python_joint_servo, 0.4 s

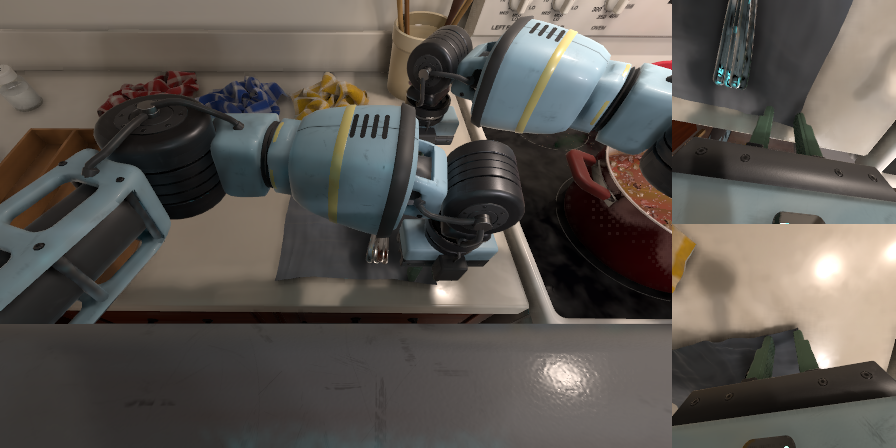R joints 106 26 -94 78 -92 84 -128, 567 -147 931, -1 0 -100, 0 -100 0, 28. L joints 102 -10 -93 91 -98 89 -79, 335 -141 930, 0 0 -100, 0 -100 0, 28. Torso joints 458. Base. Head 0 57. Camera 151 0 1360, 54 0 -84, 0 -100 0
right.servo_j([1.859, 0.449, -1.643, 1.357, -1.603, 1.468, -2.229])
right.gripper.move(0.028)
left.servo_j([1.786, -0.172, -1.623, 1.588, -1.705, 1.547, -1.377])
left.gripper.move(0.028)
torso.move(0.458)
base.move(0.000, 0.000, 0.000)
head.move(0.000, 1.001)

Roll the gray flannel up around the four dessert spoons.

right.servo_j([1.853, 0.448, -1.645, 1.354, -1.606, 1.463, -2.231])
left.servo_j([1.781, -0.172, -1.628, 1.586, -1.710, 1.542, -1.378])
